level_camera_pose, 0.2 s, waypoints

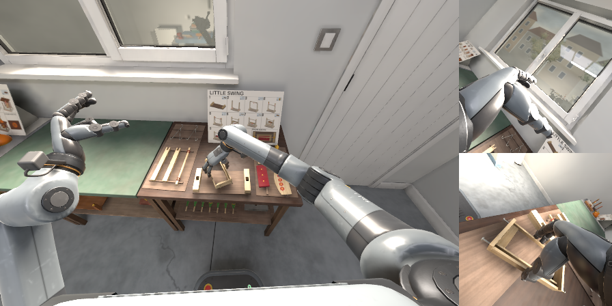R -57 612 444, 2 100 7, -92 5 -38, 77, tips 17 1 124, 28 95 125, 6 95 125, -13 41 58. L -309 212 332, 51 1 86, 82 30 -49, 96, tips 17 13 122, 29 -106 124, 6 -107 125, -13 -40 67. Base. Camera 1416, 0 74 67, 100 0 0
R486653361502600507408505462077t500500500i500500500m500500500r500500500 L423553333551501586582530451096t500500500i500500500m500500500r500500500 B500500500

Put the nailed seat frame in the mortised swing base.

R487653358500600507417504444063t501518501i499490501m500490500
